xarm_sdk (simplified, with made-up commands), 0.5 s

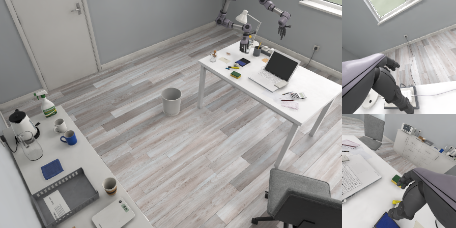R 314 -360 943, 24 3 -97, -10 -99 -5, 66, tips 15 7 124, 24 87 125, 5 87 125, -14 88 122, -37 87 110. L 609 20 981, 11 -10 -99, -7 -99 9, 96, tips 15 12 123, 26 -105 124, 5 -106 125, -16 -106 122, -40 -102 103. Base. Camera 681 -2888 2336, -32 65 -69, 90 44 0
right.set_servo_cartesian([314.4, -359.7, 942.8, -177.0, -13.7, -6.5])
right.set_gripper_position(581)
right.move_thumb(14.7, 6.8, 124.4)
right.move_index(24.2, 87.3, 125.2)
right.move_middle(5.0, 87.4, 125.3)
right.move_ring(-14.4, 87.6, 122.2)
right.move_little(-36.5, 87.3, 109.6)
left.set_servo_cartesian([609.4, 20.3, 980.5, 174.9, -6.5, -3.4])
left.set_gripper_position(850)
left.move_thumb(15.0, 12.0, 123.1)
left.move_index(25.9, -105.4, 124.4)
left.move_middle(5.0, -106.2, 125.3)
left.move_ring(-16.1, -106.4, 121.7)
left.move_little(-39.7, -102.0, 103.2)
base.move(0.0, 0.0, 0.0)

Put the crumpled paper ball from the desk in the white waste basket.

right.set_servo_cartesian([289.4, -360.7, 884.8, -180.9, -10.6, -26.0])
right.set_gripper_position(701)
right.move_thumb(14.7, -0.4, 124.3)
right.move_index(24.8, 93.7, 125.1)
right.move_middle(5.0, 94.0, 125.2)
right.move_ring(-15.1, 94.2, 122.2)
right.move_little(-37.5, 93.3, 107.6)
left.set_servo_cartesian([609.4, 20.3, 980.5, 174.9, -6.4, -3.4])
left.move_thumb(15.0, 11.9, 123.1)
base.move(0.0, -0.2, 0.0)
